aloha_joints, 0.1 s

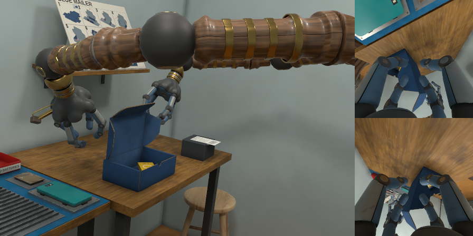R joints 34 80 -94 65 114 -61 -138, 866 -109 974, 8 59 -80, -94 32 14, 51, tips 0 -35 179, 35 0 179, -1 35 178, -35 0 179. L joints 43 84 -102 59 128 -65 -155, 860 272 973, 8 -59 -80, 94 32 -14, 51, tips 0 36 179, 35 0 179, 0 -35 179, -35 0 179. Torso joints 373. Base. Camera 54 1140 1309, 47 -85 -21, -86 -50 11
[0.750, 1.471, -1.775, 1.033, 2.230, -1.133, -2.700, 0.26, 0.000, 0.036, 0.179, 0.035, 0.000, 0.179, 0.000, -0.035, 0.179, -0.035, 0.000, 0.179, 0.601, 1.394, -1.643, 1.142, 1.986, -1.057, -2.403, 0.26, 0.000, -0.035, 0.179, 0.035, 0.000, 0.179, -0.001, 0.035, 0.178, -0.035, 0.000, 0.179, 0.373, 0.000, 0.000, 0.000]

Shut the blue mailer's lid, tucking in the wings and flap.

[0.748, 1.473, -1.775, 1.034, 2.222, -1.123, -2.692, 0.26, 0.000, 0.036, 0.179, 0.035, 0.000, 0.179, 0.000, -0.035, 0.178, -0.035, 0.001, 0.178, 0.603, 1.394, -1.643, 1.145, 1.986, -1.056, -2.401, 0.26, 0.000, -0.035, 0.179, 0.035, -0.001, 0.179, 0.000, 0.036, 0.178, -0.035, 0.000, 0.179, 0.373, 0.000, 0.000, 0.000]
